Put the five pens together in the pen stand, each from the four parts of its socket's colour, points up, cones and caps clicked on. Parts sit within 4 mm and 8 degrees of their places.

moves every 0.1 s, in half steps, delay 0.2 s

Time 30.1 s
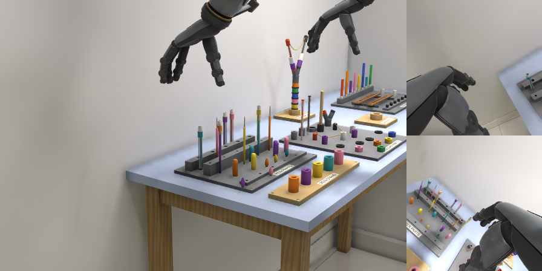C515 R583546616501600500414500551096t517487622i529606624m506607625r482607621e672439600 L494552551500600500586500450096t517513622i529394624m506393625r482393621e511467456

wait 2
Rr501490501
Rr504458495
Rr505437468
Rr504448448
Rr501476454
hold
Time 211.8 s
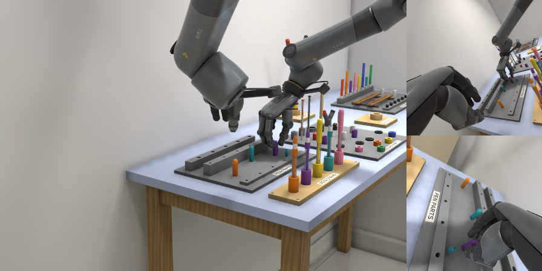C515 R548610620500600500409500459011t517532623i525561625m506559625r487540567e624509590 L512568524510586550508550414014t517468624i525438624m506438625r486437621e518479417

Ri500495500
Ri500497500
Rt500505499i500500499m500498500r500500499
Rm500497500r500500498
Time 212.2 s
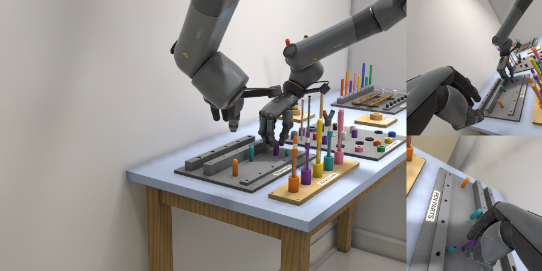C515 R549610620500600500409500459009t517531623i524556625m506558624r487540567e624509590 L512568523510586550508550414014t517468624i525438624m506438625r486437621e518479417

Rr500500497
R500496500t501502500
R500482494
R503464484r500501499
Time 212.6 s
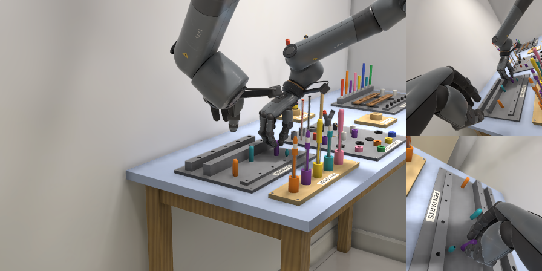C515 R549610620500600500409500459007t517534623i524557624m506557625r487540564e625509590 L512568524510586550508550414014t517468624i525438624m506438625r486437621e518479417

R509452462498498501500t500502499
R514446439499496503500
R517444421499494503500
R516444413498492501500
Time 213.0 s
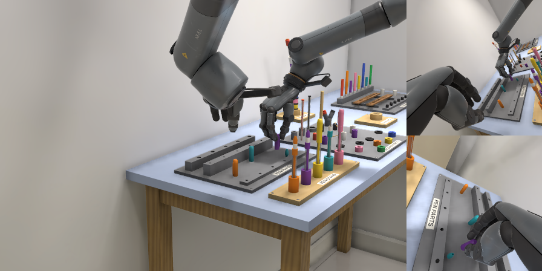C515 R550602615500600500409500458007t517533623i524557624m506556625r487541563e639506594 L512568524510586550508550414014t517468624i525438624m506438625r486437621e518479417

R516446411498494501500
R515448409498494501500
R515448409496492501500
R516448411497494503500
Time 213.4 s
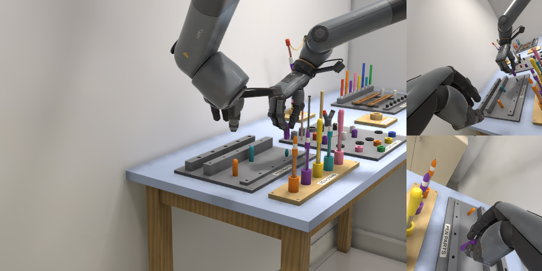C515 R553590596499600500411499454007t517533623i524557624m506556625r487541563e653501597 L512568524510586550508550414014t517468624i525438624m506438625r486437621e518479417

R516450413498494501500
R518452417498494501500
R514460426498494501500
R512472438498496501500
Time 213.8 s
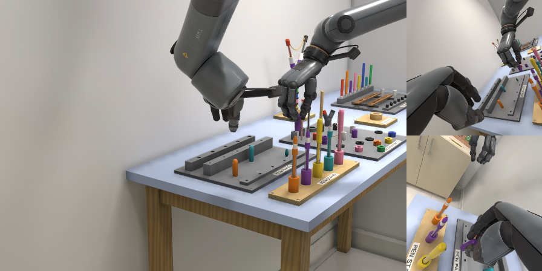C515 R557579577498600498414498449007t517533623i524557624m506556625r487541563e660499596 L512568524510586550508550414014t517468624i525438624m506438625r486437621e518479417

R508484453498496501500
R507494468
hold
R501500496
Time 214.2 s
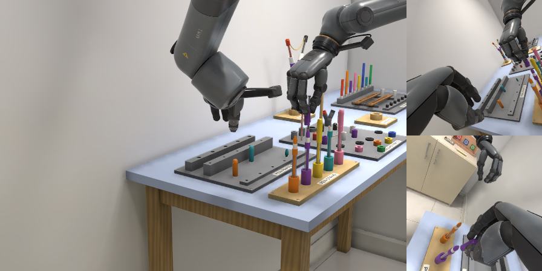C515 R559573565498600498415497447007t517533623i524557624m506556625r487541563e663500594 L512568523510586550508550414014t517468624i525438624m506438625r486437621e518479417

hold
R500500500
R500500500501500502500
R503504501506500506500t499502500i500499500m500498499
R503506501511500509500
